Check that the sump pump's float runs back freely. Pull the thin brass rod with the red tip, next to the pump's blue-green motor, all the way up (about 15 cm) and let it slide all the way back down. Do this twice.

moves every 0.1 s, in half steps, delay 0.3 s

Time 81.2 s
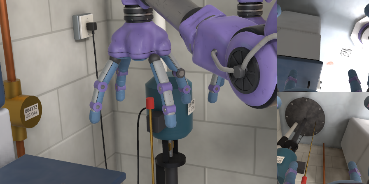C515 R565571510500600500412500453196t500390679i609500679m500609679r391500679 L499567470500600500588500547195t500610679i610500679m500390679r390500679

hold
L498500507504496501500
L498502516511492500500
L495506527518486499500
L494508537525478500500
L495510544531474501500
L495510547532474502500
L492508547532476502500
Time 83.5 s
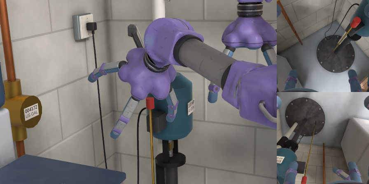C515 R565571510500600500412500453196t500390679i609500679m500609679r391500679 L492575514464559572535437569195t500610679i610500679m500390679r390500679

L498508535524482502500
L499508534521484502500
L499508528518486502500
L501504518511490503500
hold
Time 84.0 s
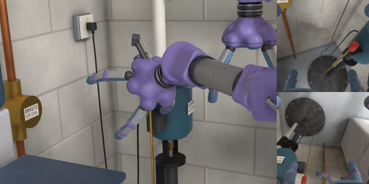C515 R565571510500600500412500453196t500390679i609500679m500609679r391500679 L490576525450541576524422558195t500610679i610500679m500390679r390500679

hold
hold
L494506506
L490510513
L487512515
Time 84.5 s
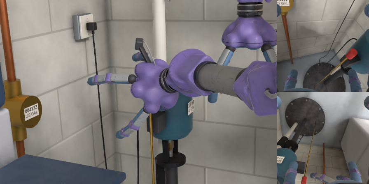C515 R565571510500600500412500453196t500390679i609500679m500609679r391500679 L490577527446537575522420555195t500610679i610500679m500390679r390500679

L487512515501500501500
L487514515
L487516515
L487514515500498500500
L487512515
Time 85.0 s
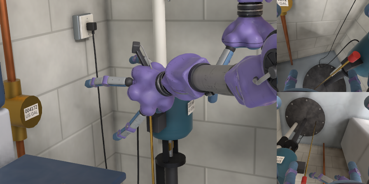C515 R565571510500600500412500453196t500390679i609500679m500609679r391500679 L487579530445536576523419555195t500610679i610500679m500390679r390500679

L493502513
L496492510501498501500
L500486508
L498480513
L498480510
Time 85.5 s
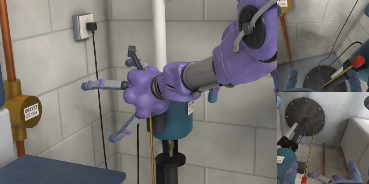C515 R565571510500600500412500453196t500390679i609500679m500609679r391500679 L485581533444535575523419555195t500610679i610500679m500390679r390500679

L496478510
L497474508
L496462507
L499458504r504504501
L499454504r504506502
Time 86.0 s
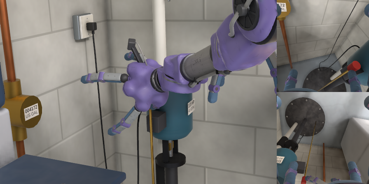C515 R565571510500600500412500453196t500390679i609500679m500609679r391500679 L484576536444535575523420555195t500610679i610500679m500390679r387497678

L499444501r505506502
L497424500r506507503
L499406499r506508503
L499394499r507509503
L499392501r507510503
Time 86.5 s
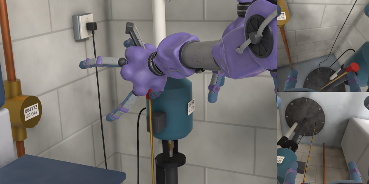C515 R565571510500600500412500453196t500390679i609500679m500609679r391500679 L484564537445536575524420556195t500610679i610500679m500390679r387495677

L499408501r507510502
L499434501r507510502
L496464501r506510502
L496482501r506510502
hold
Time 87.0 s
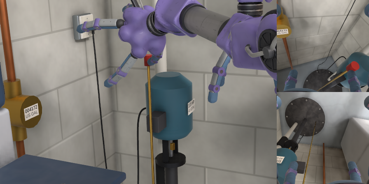C515 R565571510500600500412500453196t500390679i609500679m500609679r391500679 L484542537446536576524420556195t500610679i610500679m500390679r390499679

L497496503
hold
hold
hold
hold
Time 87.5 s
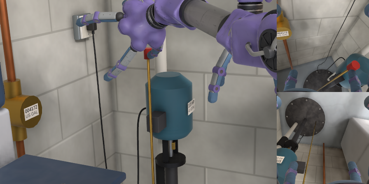C515 R565571510500600500412500453196t500390679i609500679m500609679r391500679 L484540537446536576524420556195t500610679i610500679m500390679r390500679

hold
hold
L502500484
L505508468
L506538469
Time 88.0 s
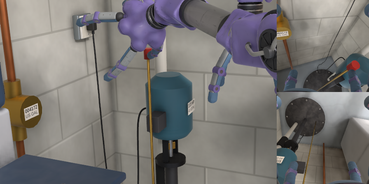C515 R565571510500600500412500453196t500390679i609500679m500609679r391500679 L484540537446536576524420556195t500610679i610500679m500390679r390500679

L503566480r497495499
L502582490r495492499
L500582494
L500582497r497497499
L500582500
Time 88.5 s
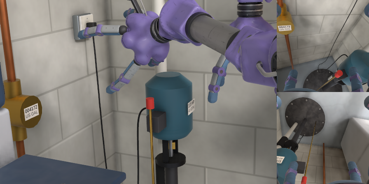C515 R565571510500600500412500453196t500390679i609500679m500609679r391500679 L485551531444535575523419555195t500610679i610500679m500390679r393503680

L500580500
L500576500
L500556503
L500536506
L498524507
